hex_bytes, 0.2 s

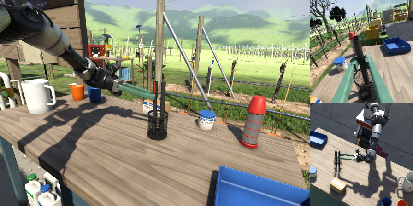R -4 178 608, 93 20 -30, -31 1 -95, 16. Camera 345, 1 32 95, 100 -3 0

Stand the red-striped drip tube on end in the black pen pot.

7F17FD7FD800800800E23
